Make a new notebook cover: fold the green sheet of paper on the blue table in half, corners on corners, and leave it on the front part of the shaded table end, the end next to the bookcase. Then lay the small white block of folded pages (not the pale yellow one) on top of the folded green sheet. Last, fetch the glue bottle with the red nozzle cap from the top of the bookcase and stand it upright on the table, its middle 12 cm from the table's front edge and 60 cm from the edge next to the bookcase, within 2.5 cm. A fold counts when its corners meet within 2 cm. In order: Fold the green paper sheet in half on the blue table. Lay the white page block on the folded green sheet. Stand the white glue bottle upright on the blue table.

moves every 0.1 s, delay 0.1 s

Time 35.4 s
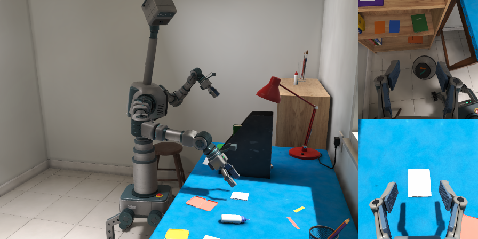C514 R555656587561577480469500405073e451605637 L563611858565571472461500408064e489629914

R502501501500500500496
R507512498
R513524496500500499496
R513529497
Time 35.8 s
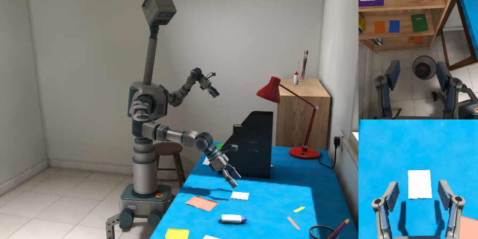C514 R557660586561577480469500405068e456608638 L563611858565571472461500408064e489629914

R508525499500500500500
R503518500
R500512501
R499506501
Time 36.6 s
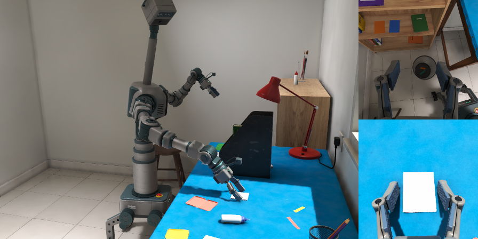C514 R560671585561576479469499405068e461611639 L563611858564571472461499408064e489629914

R499500502502500500485
R499499502
R501500505502499501489
hold
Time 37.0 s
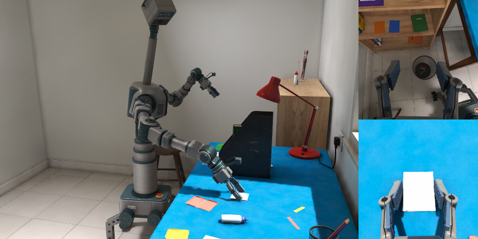C514 R560670584561576479469499405054e460611638 L563611858565571472461500408064e489629914

R502500504
hold
R501499503501499499492
R500491503
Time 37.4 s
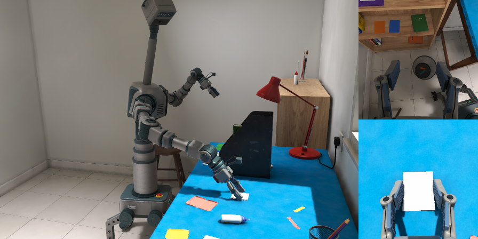C514 R560670585561577480469500405051e460611639 L563611858565571472461500408064e489629914

R499482503500500500500
R495475504
R489469504
R482466505
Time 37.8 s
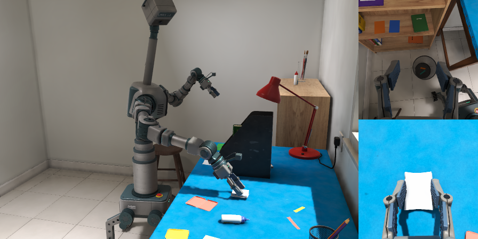C514 R559663586561577480469500405044e456608637 L563611858564571472461500408064e489629914

R481467506
R487479505
hold
R499498501
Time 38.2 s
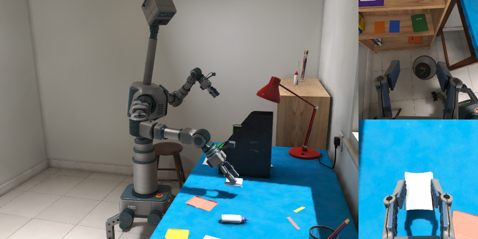C514 R553652588561576480469500405044e449605637 L563611858565571472461500408064e489629914

hold
hold
hold
R499497501 L499499501
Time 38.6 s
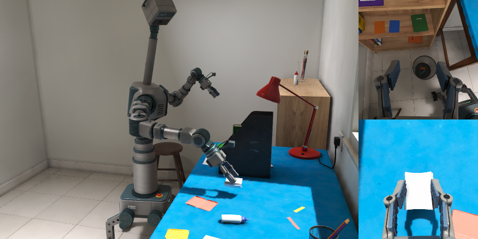C514 R553653588561576480469500405044e449605637 L563611858565571472461500408064e489629914

R499496502
hold
hold
hold
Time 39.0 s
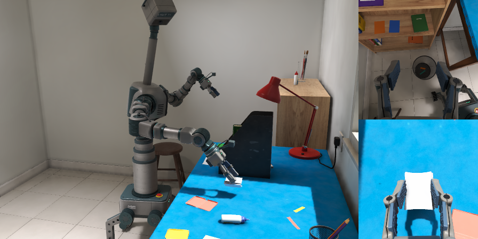C514 R553652588561577480469500405044e448605637 L563611858565571472461500408064e489629914

R481495514500492500500
R462491528499484500500
R452489533499482500500
R453490535500481500500
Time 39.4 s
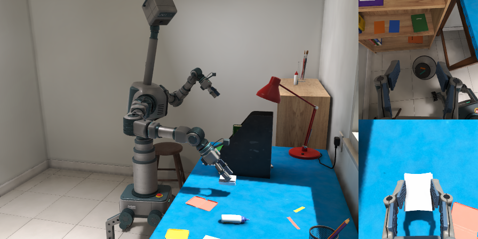C514 R543650595564576489483499401044e433601637 L563611858565571472461500408064e489629914

R456492537500480500500e456494507
R459492539500480501500e462498508
R465492541501480501500
R472493544501480500500
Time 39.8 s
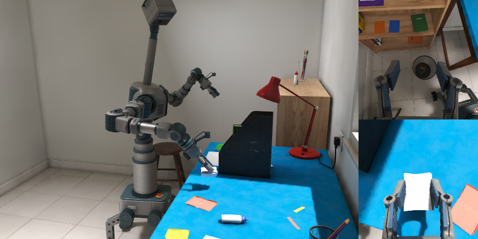C514 R526647611564577506510499401044e415599641 L563611858564571472461500408064e489629914

R479496547501479500500
R486496549500479501500
R492496551500480501500
R497497554501480500500
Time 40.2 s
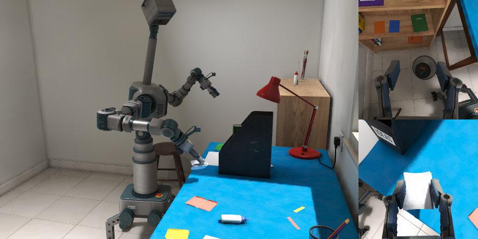C514 R518646631559577524538499408044e409598643 L563611858564571472461500408064e489629914

R500498555501480500500e508504497
R502498554500480500500e513506495
R504499555500480500500
R507500555501481500500
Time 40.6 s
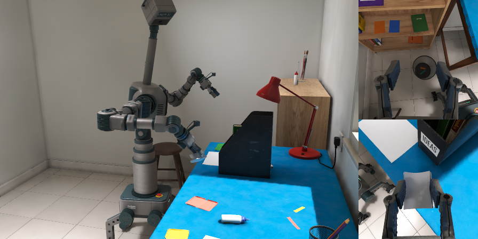C514 R519645653550577540563499422044e413600642 L563611858564571472461500408064e489629914

R509502555501482501500
R512501554500483500500
R515502554500484500500
R516503554500484500500
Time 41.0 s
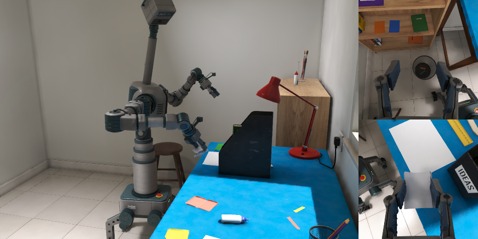C514 R525647677537577552581500442044e427600638 L563611858564571472461500408064e489629914

R518503553501484500500
R520503551501484500500
R522504550500489499500
R524504549500494499500
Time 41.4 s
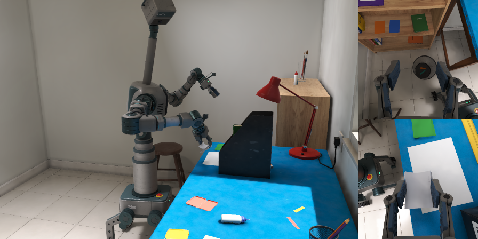C514 R534649699524577559593501462044e449604637 L563611858564571472461500408064e489629914

R526503548500496499500
R528503547501497500500e553505512
R528504545501498500500
R528503542500498499500
